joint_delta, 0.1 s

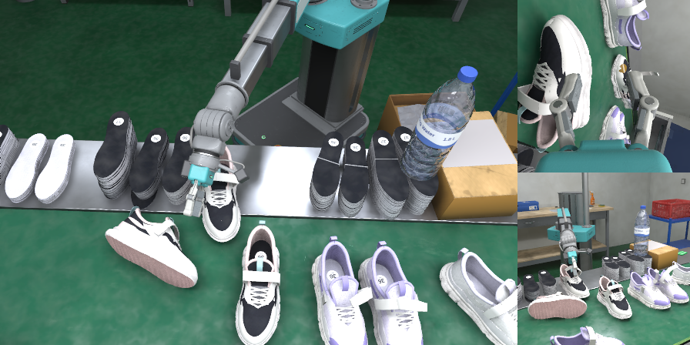R joints -27 149 149 10 -30 -98, 888 441 976, 74 47 -49, 44 22 87, 43. Torso joints 572. Camera 1086 860 1732, -40 -43 -81, -73 68 0

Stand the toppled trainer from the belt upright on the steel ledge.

R531496496504516512500
